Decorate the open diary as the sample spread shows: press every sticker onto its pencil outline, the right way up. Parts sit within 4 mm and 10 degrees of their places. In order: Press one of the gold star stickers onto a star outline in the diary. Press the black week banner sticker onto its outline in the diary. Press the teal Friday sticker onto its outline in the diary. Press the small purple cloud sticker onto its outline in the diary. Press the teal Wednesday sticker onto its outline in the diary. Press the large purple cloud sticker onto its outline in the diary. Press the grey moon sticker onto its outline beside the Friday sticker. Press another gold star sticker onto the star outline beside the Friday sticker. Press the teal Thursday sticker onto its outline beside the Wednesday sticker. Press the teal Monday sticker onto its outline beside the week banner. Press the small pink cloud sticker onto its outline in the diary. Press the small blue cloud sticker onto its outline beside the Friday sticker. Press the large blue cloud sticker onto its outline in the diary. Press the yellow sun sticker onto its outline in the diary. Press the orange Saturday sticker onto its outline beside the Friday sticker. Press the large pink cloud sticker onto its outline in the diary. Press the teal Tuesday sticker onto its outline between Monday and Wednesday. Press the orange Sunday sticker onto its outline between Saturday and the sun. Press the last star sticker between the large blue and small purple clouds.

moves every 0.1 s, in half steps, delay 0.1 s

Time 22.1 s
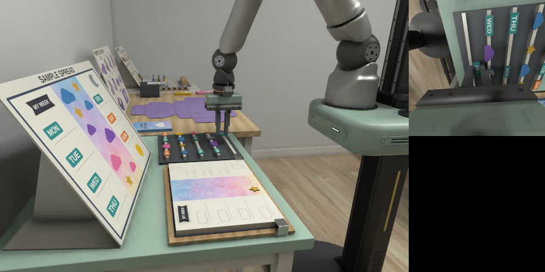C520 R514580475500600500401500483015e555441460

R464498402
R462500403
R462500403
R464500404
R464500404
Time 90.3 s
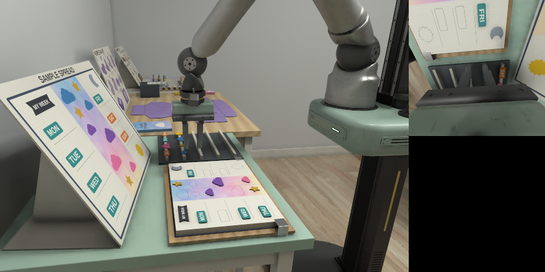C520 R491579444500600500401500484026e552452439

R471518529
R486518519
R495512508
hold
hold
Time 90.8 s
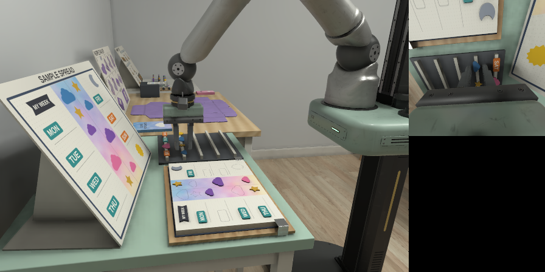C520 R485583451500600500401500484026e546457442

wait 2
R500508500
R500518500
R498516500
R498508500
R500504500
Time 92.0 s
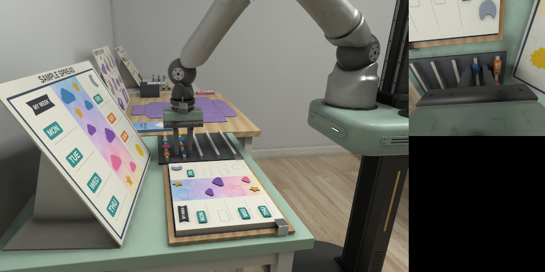C520 R485586450500600500401500484024e545459442

hold
R500498500
R500488500
R502478496
R505474474
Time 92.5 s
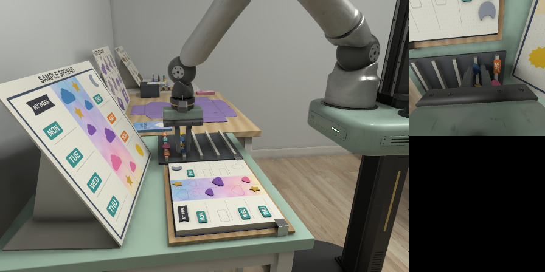C520 R485584450500600500401500484016e545459442

R508474447
R512480423
R515488411
R516496405
R516500403
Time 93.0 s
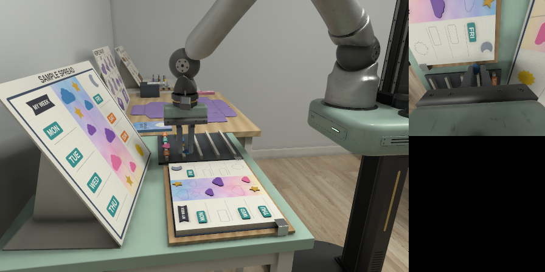C520 R489579429500600500401500484016e553457432

R516500403
R516502405
R513512417
R511522433
R507524456
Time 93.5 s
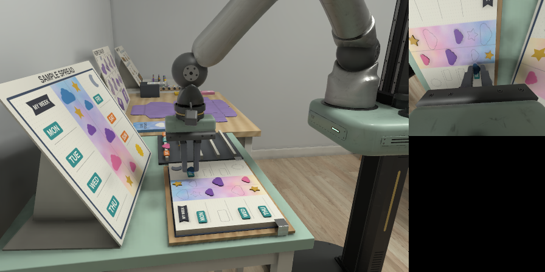C520 R493581407500600500401500484016e558461422

R504520478
R501512492
hold
hold
hold
R500504500
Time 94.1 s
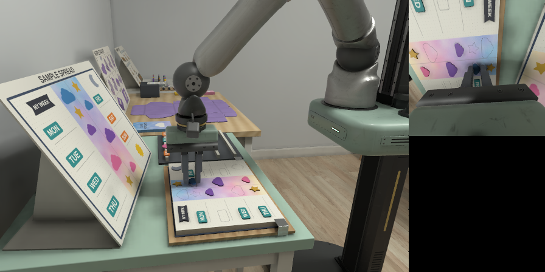C520 R494584402500600500401500484016e558464419

R500508500500500500510
R500508500500500500503
R500502500500500500496
hold
hold
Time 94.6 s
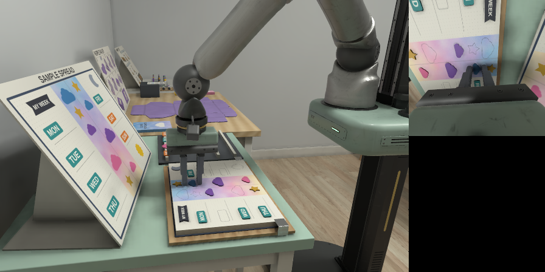C520 R494586402500600500401500484023e558465418

R500494500
R500488500500500500477
R500490500
hold
hold
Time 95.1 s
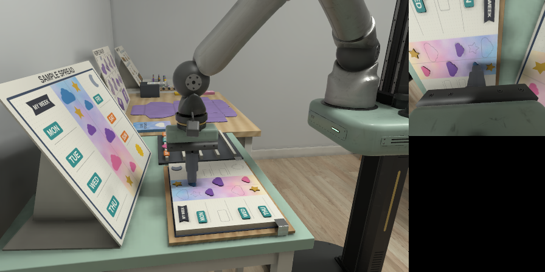C520 R494584402500600500401500484000e558464419

R500502500
R500510500
R500516500
R500512500
hold
hold
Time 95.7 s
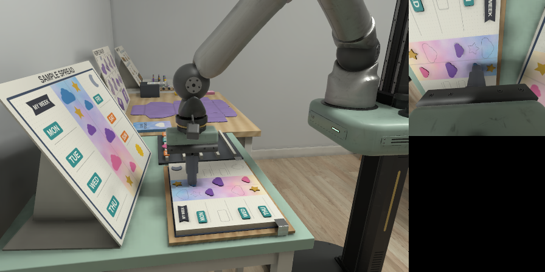C520 R494585402500600500401500484000e558465418

R500506500
R500496500
R500482504500500500533
R495472528
R490472557
R485480585
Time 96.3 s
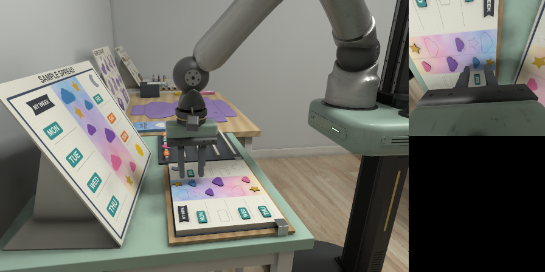C520 R493581407500600500401500484033e559462420

R485488601
R483494607
R483498607
R483500607
R483500607
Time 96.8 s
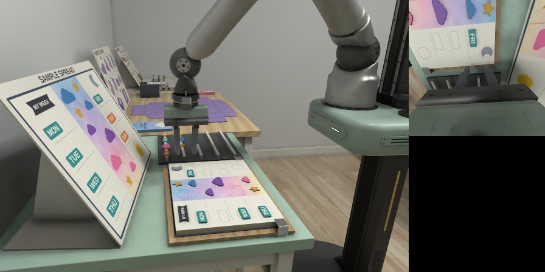C520 R488579435500600500401500484033e553456434

R483500605
R485500607
R483500607
R483502603
R484508591
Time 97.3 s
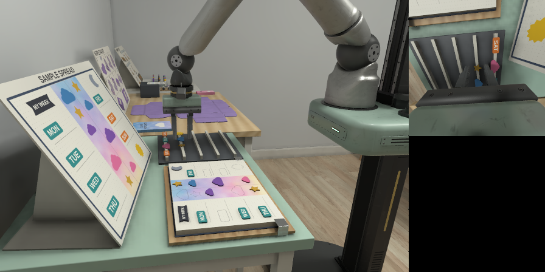C520 R483579464500600500401500484033e545455449

R488512573
R493516548
R495518526
R497512510
R500504502
